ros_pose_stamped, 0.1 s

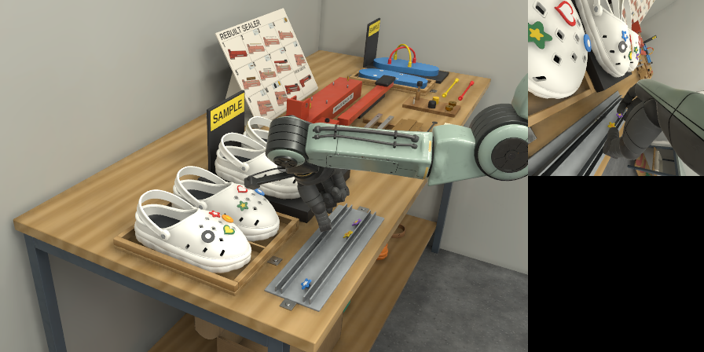R 539 102 30, -38 -18 -91, 45 -89 -1, 21, tips 22 29 129, 22 84 131, 8 52 89, -14 48 79. Base. Camera 76 963 644, 52 -71 -47, -80 -60 2
pose: {position: {x: 0.5394, y: 0.1022, z: 0.0303}, orientation: {x: 0.951, y: 0.225, z: -0.209, w: 0.043}}
gripper: {position: 0.0205}
thumb: {thumb_x: 0.0223, thumb_y: 0.0288, thumb_z: 0.1292}
index: {index_x: 0.0225, index_y: 0.0845, index_z: 0.1306}
middle: {middle_x: 0.0076, middle_y: 0.0523, middle_z: 0.0894}
ring: {ring_x: -0.0136, ring_y: 0.0484, ring_z: 0.0795}
base: {forward: 0.0000, left: 0.0000, turn_left: 0.000}

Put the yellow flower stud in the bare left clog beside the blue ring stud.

pose: {position: {x: 0.5257, y: 0.0857, z: 0.0217}, orientation: {x: 0.953, y: 0.178, z: -0.241, w: 0.036}}
gripper: {position: 0.0208}
thumb: {thumb_x: 0.0223, thumb_y: 0.0287, thumb_z: 0.1292}
index: {index_x: 0.0223, index_y: 0.0841, index_z: 0.1313}
middle: {middle_x: 0.0075, middle_y: 0.0523, middle_z: 0.0888}
ring: {ring_x: -0.0136, ring_y: 0.0485, ring_z: 0.0793}
